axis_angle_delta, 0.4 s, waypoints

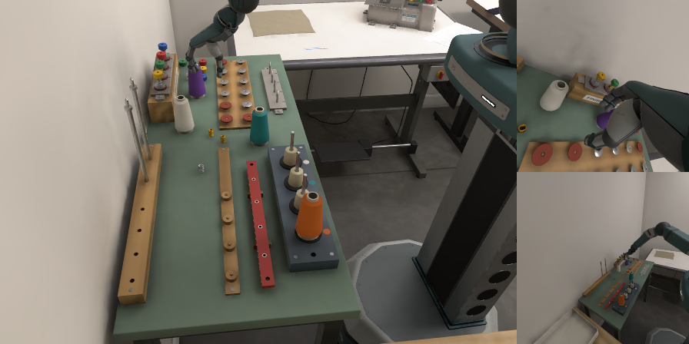R 662 -350 969, -1 1 -100, 85 -53 -1, 62, tips 15 9 125, 22 86 125, 4 85 126. Base. Camera 669 683 1513, -11 -74 -67, -99 14 0

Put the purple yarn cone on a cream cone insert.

position: 3.4 -10.3 -1.1; rotation: -0.17 -0.12 -0.98 4.8; gripper: 6.2; thumb: 0.0 0.0 0.0; index: 0.0 0.0 0.0; middle: 0.0 0.0 0.0
base: 0.0 0.0 0.0
